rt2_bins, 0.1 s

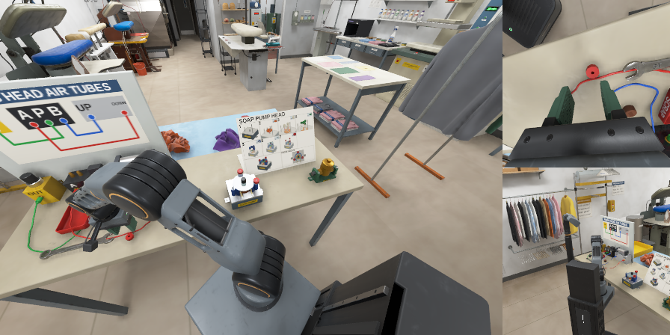R 522 209 77, 1 0 -100, 57 82 0, 45. Base. Head -48 45. Camera -6 106 665, 47 -52 -71, -74 -67 0

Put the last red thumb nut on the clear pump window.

0 128 131 122 128 128 128 133 128 128 128 128 128
